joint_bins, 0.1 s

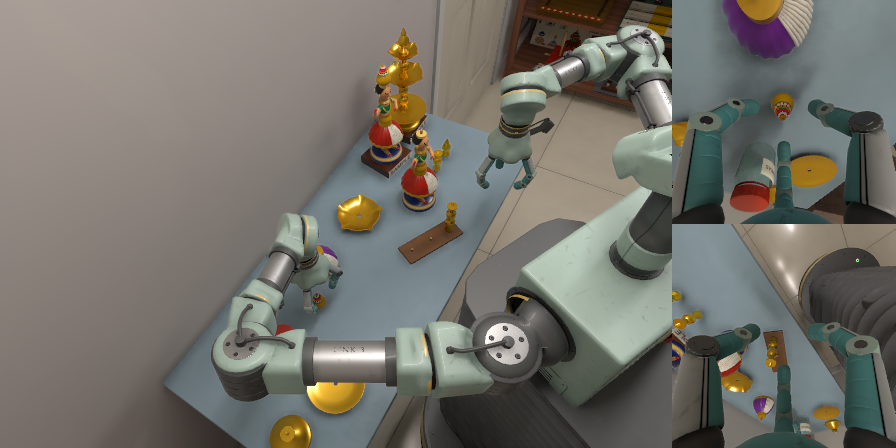R joints 96 38 -83 128 -120 117 91, 375 -141 191, 0 0 -100, -77 63 0, 62, tips 0 -39 147, 34 20 147, -34 19 146. L joints 96 62 -108 111 -119 91 -78, 439 340 69, 0 -1 -100, -17 -99 1, 64, tips 0 39 147, 35 -20 147, -35 -20 147. Torso joints 307. Base. Camera -74 477 1048, 54 -23 -81, -53 -84 -11

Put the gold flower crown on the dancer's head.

128 128 128 128 128 128 128 111 128 128 128 128 128 128 128 128 128 122 127 128 126 126 122 131 76 128 125 128 126 129 128 130 129 128 128 128 128 128
